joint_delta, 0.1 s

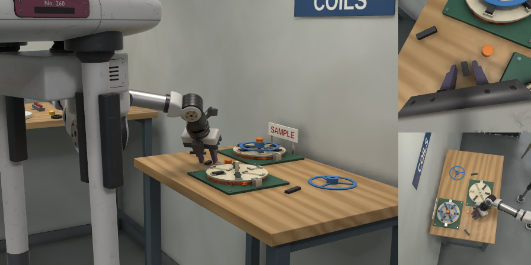R joints -71 99 97 116 118 65 -72, 789 137 16, 55 16 -82, 30 -96 1, 36. Torso joints 578. Base. Camera -518 -915 441, 75 63 -20, 64 -77 0

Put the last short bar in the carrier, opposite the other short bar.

R500500500500500500500464 B500500500
